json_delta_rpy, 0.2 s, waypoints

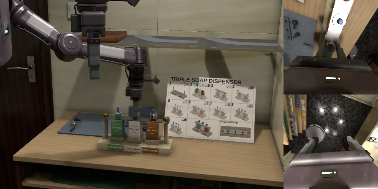R 390 -470 538, 0 0 -100, 0 -100 0, 110. L 594 303 165, -1 0 -100, -15 -99 0, 36. Base. Camera 359 -1327 721, 15 95 -28, 99 -16 1

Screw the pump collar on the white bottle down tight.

{"right": {"position": {"x": 0.0, "y": 0.0, "z": -0.1}}, "left": {"position": {"x": 0.0, "y": 0.2, "z": 0.0}, "rotation": {"roll": 0.0, "pitch": 0.0, "yaw": -0.1}, "grip": 0.25}, "base": {"forward": -0.1, "left": 0.0, "turn_left": 0.0}}
